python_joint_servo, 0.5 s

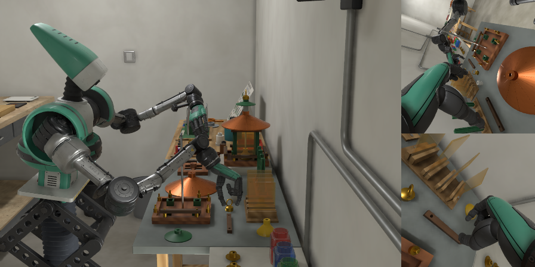R joints 59 23 -49 94 18 -91 34, 602 -117 84, 2 -26 -97, 100 8 0, 17, tips 15 25 125, 16 69 126, 7 44 74, -10 40 66, -21 39 59. L joints 41 62 -11 98 111 -87 -87, 497 294 206, 42 -21 -88, 21 97 -12, 96, tips 15 12 123, 21 -106 124, 4 -106 125, -13 -107 122, -28 -104 102. Torso joints 225. Base. Camera 573 -1692 700, -4 97 -23, 100 4 -1
right.servo_j([1.021, 0.407, -0.860, 1.643, 0.310, -1.590, 0.597])
right.gripper.move(0.017)
right.move_thumb(0.015, 0.025, 0.125)
right.move_index(0.016, 0.069, 0.126)
right.move_middle(0.007, 0.044, 0.074)
right.move_ring(-0.010, 0.040, 0.066)
right.move_little(-0.021, 0.039, 0.059)
left.servo_j([0.720, 1.079, -0.190, 1.709, 1.930, -1.515, -1.524])
left.gripper.move(0.096)
left.move_thumb(0.015, 0.012, 0.123)
left.move_index(0.021, -0.106, 0.124)
left.move_middle(0.004, -0.106, 0.125)
left.move_ring(-0.013, -0.107, 0.122)
left.move_little(-0.028, -0.104, 0.102)
torso.move(0.225)
base.move(0.000, 0.000, 0.000)

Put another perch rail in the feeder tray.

right.servo_j([0.982, 0.381, -0.885, 1.606, 0.243, -1.579, 0.676])
right.move_index(0.015, 0.070, 0.126)
right.move_middle(0.007, 0.043, 0.073)
right.move_ring(-0.010, 0.041, 0.065)
